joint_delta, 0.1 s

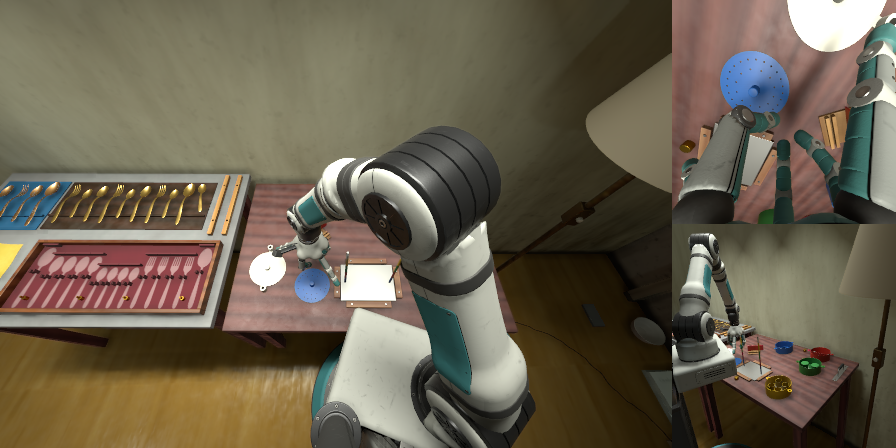R joints -57 31 116 -1 32 69, 314 395 95, 1 0 -100, 98 -20 1, 27, tips 0 -22 147, 111 -36 131, 13 17 146, -13 17 147, -113 -37 129. Torso joints 655. Base. Camera 7 212 847, 51 17 -84, 32 -95 0

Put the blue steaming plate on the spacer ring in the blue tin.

R463489552510462441501t500499501i502499498m501500500r500500500l500500500
